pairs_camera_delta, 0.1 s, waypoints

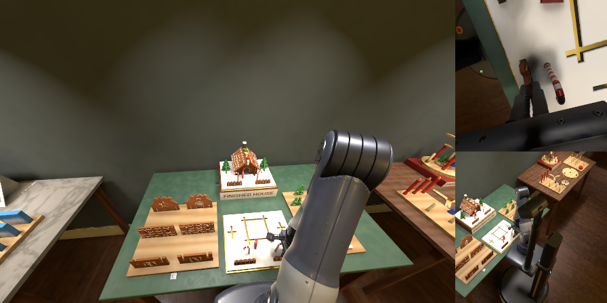R 242 445 641, -1 81 59, -8 -59 81, 7. Base. Camera 782, 0 -81 -59

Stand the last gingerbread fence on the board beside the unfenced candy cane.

position x=+0 y=+0 z=+0 rotation rx=+0.0 ry=+0.0 rz=+0.1 grip=+13 | base forward=+0 left=+0 turn_left=+0.0
